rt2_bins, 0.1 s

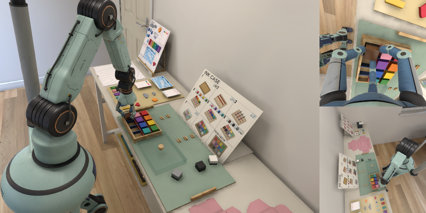R 328 245 59, 5 5 -100, 96 -27 3, 38, tips 0 -28 146, 23 13 146, -23 13 147. Base. Camera 12 -705 836, 38 71 -59, 90 -44 4

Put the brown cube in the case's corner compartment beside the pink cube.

0 128 128 125 128 128 128 215 128 128 128 128 128 128 128 128 128 128 128 128
